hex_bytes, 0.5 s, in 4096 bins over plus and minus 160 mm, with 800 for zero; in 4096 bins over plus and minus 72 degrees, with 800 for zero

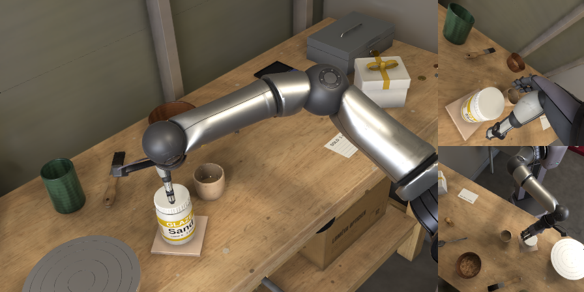R -156 669 706, 0 100 0, -9 0 100, 81, tips 12 -14 101, 18 92 102, 4 93 103, -10 94 100. Camera 1724, -6 64 77, 100 9 0

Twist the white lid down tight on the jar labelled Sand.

71E7956D5800800800000800800800800800800800800800800800800
